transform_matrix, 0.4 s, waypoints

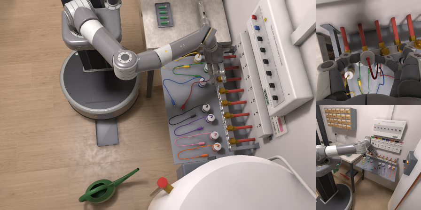R 299 686 149, 14 43 -89, 97 -24 4, 33, tips 0 -32 158, 30 95 176, 0 24 160, -30 95 176. Base. Camera 955 190 1597, -30 9 -95, 11 99 6
matrix: 0.202 0.969 0.142 0.299 0.868 -0.244 0.433 0.686 0.455 0.036 -0.890 0.149; gripper: 0.033; thumb: 0.000 -0.032 0.158; index: 0.030 0.095 0.176; middle: 0.000 0.024 0.160; ring: -0.030 0.095 0.176
base: 0.000 0.000 0.000

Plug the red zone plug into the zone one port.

matrix: 0.203 0.969 0.142 0.299 0.869 -0.245 0.431 0.686 0.452 0.036 -0.891 0.123; gripper: 0.019; thumb: 0.000 -0.012 0.148; middle: 0.000 -0.007 0.143; ring: -0.030 0.095 0.177
